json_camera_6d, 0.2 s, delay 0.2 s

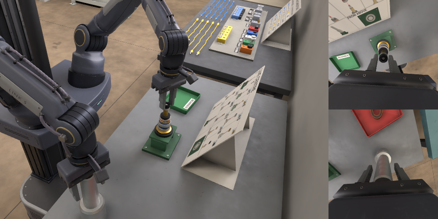R -195 201 669, -8 77 64, -71 41 -58, 64. L 9 -21 885, -8 77 64, -76 36 -54, 30. Base. Camera 747, 8 -77 -64
{"right": {"position": [-0.195, 0.201, 0.669], "rotation": [0.700, 0.497, -0.512, -0.709, 0.406, -0.576], "gripper": 0.064}, "left": {"position": [0.009, -0.021, 0.885], "rotation": [0.643, 0.527, -0.556, -0.762, 0.365, -0.536], "gripper": 0.030}, "base": [0.000, 0.000, 0.000]}

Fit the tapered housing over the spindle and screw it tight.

{"right": {"position": [-0.195, 0.200, 0.669], "rotation": [0.700, 0.498, -0.511, -0.709, 0.406, -0.576], "gripper": 0.012}, "left": {"position": [0.009, -0.021, 0.885], "rotation": [0.638, 0.530, -0.558, -0.765, 0.361, -0.533], "gripper": 0.060}, "base": [0.000, 0.000, 0.000]}
